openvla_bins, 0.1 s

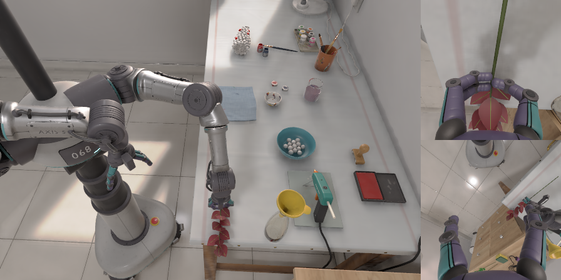R -180 74 628, 0 60 80, 74 -54 41, 83, tips 0 -50 96, 8 49 97, -8 49 97. L 31 212 893, 0 61 79, 100 4 -3, 0, tips 0 7 84, 8 -4 85, -8 -4 85. Camera 869, 0 -60 -80

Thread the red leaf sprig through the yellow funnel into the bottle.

128 128 128 128 128 128 255 128 128 128 128 128 128 128 128 128 130 123 121 119 128 126 0 128 128 128 128 128 128 128 128 128
